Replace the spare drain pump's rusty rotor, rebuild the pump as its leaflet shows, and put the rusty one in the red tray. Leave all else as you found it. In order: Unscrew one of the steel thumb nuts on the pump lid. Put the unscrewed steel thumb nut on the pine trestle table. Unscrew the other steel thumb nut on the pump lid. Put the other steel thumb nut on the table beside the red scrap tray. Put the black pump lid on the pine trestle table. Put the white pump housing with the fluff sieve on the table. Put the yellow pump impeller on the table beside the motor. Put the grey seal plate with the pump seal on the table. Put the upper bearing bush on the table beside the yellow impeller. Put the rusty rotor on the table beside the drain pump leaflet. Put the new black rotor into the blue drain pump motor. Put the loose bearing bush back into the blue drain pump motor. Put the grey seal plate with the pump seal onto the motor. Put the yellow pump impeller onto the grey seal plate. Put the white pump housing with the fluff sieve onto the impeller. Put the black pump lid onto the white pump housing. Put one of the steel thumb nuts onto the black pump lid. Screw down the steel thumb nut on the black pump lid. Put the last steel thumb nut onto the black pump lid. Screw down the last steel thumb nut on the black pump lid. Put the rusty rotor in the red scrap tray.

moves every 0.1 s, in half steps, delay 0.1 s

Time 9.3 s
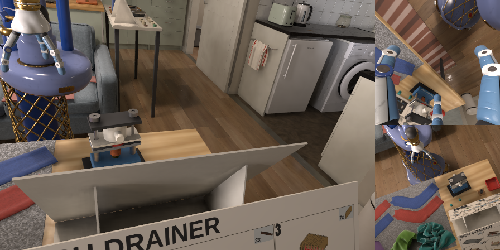C531 R401570433500600501576500565142t500418647i571541647m429541647e368470497

hold
B502501500
B508505500
B516509500
B524514500
B530518500
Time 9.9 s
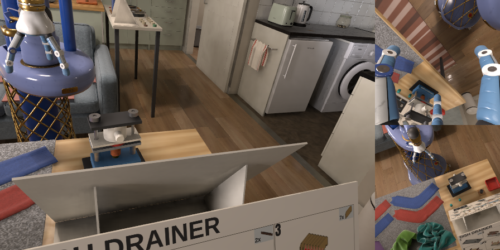C531 R408570430500600501576500565142t500418647i571541647m429541647e375470494

B536521500
B541524500
B544526500
B546528500
B546527500
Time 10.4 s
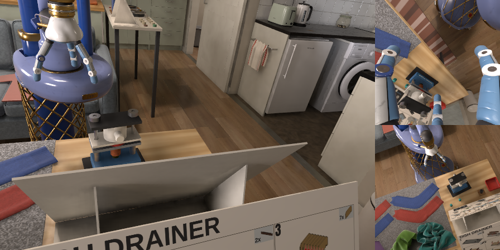C531 R432570422500600501576500565142t500418647i571541647m429541647e399470486

B546527500
B544525500
B539523500
B533520500
B526515500
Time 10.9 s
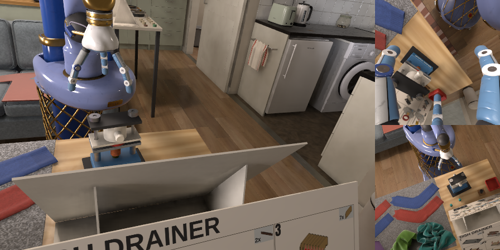C531 R456570414500600501576500565142t500418647i571541647m429541647e423470478

B520511500
B512507500
hold
hold
hold
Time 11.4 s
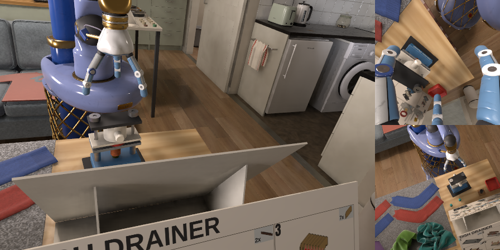C531 R462570412500600501576500565142t500418647i571541647m429541647e429470476

hold
R504494491500528500500t500502500i499499500m501499500
R505488478500560500500t500507500i494497500m506497500
R508484467500588500500t500512500i490494500m510494500
R511480462500604500500t500511500i490495500m510495500
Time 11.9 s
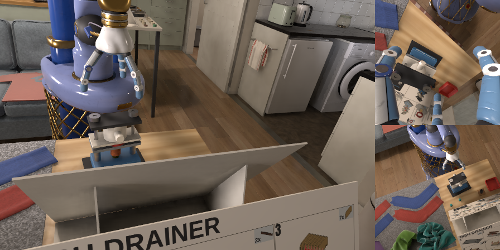C531 R463568408500600501595500531134t500425647i565538647m435538647e430470473

R512478458500612500500t500509500i491495500m509495500
R512480458500616500500t500506500i491495500m509495500
R512482458498616500500t500505500i491494500m509494500
R512480458498616500500t500505500i491495500m509494500
R513480460498616499500t500506500i491495500m509495500
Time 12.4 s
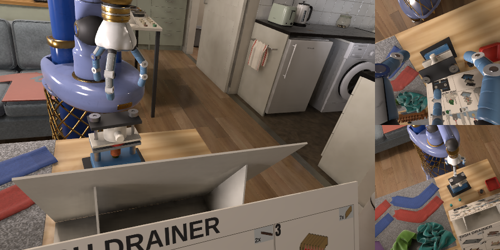C531 R467562397499600501574501433105t500437647i551529647m449529647e435472466

R512482458498616499500t500507500i491495500m509495500
R511484460498614500500t500508500i491494500m510495500
R513486460500612500500t500508500i490494500m510494500
R510492467500596498500t500508500i490494500m510494500
R506500474498572499500t500508500i489494500m510494500
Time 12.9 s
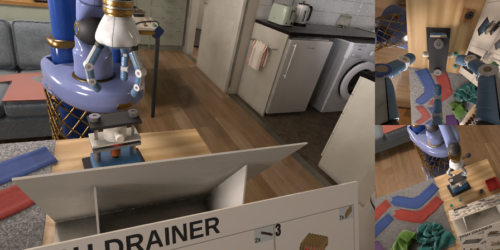C531 R470558386500600501482501402076t500448647i538522647m463522647e442475459

R503502485498540499500t500509500i489494500m511494500
Rt500512500i489494500m511494500
Rt500512499i495497499m505497499
Rt500513499i495497499m505497499
Rt500513500i496498500m503498500
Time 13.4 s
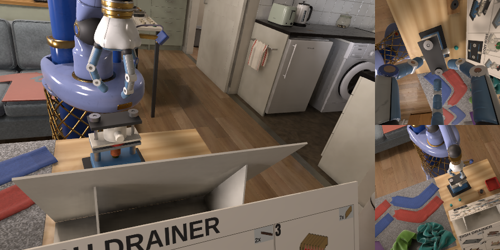C531 R470559384500600500465500406047t500465646i526515646m475515646e443476458

Rt500504499i492496498m508495498
Rt500514495i478487490m522487490
R500500500500502500500t500503500i500499500m501500500
R496500499500522500500t500511497i491494496m509495496
R491504498500552500500t500496503i511507505m489507505
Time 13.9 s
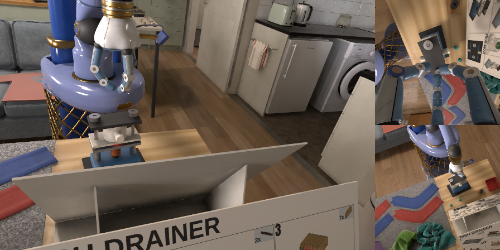C531 R470559384500600500459500409022t500477645i515508644m486509644e443476458

R485506497500582500500t500497502i508505503
R483508496500604500500
R480510495500612500500
R480510495500614500500
R481510496500614500500m499500500
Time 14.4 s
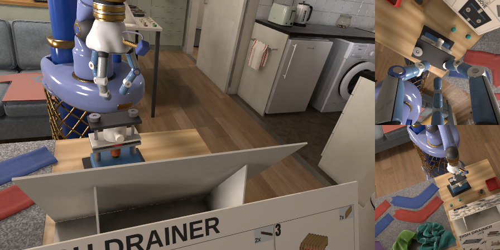C531 R465561383500600501403500477035t500474647i522513646m478513647e445476458

R481512496500614500500
R480512495498614500500
R480512495498616500500
R480514495500614500500
R480516495500612500500
